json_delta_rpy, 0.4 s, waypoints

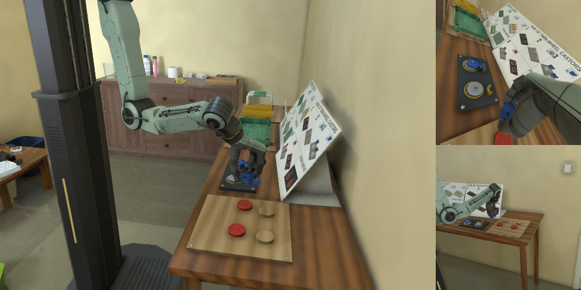R 511 -120 894, 0 -1 -100, 76 65 0, 40, tips 19 26 149, 31 83 150, 8 86 150, -14 51 68. Base. Camera 515 -1022 1363, -10 92 -38, 99 11 1

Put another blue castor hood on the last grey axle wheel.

{"arm": {"position": {"x": -28.7, "y": 91.0, "z": -3.6}, "rotation": {"roll": 0.5, "pitch": 0.1, "yaw": 0.1}, "grip": 0.22, "thumb": {"thumb_x": 1.2, "thumb_y": 15.5, "thumb_z": -2.8}, "index": {"index_x": -1.0, "index_y": -7.4, "index_z": -1.7}, "middle": {"middle_x": -0.2, "middle_y": -8.6, "middle_z": -2.3}, "ring": {"ring_x": 0.0, "ring_y": -0.1, "ring_z": 0.0}}}
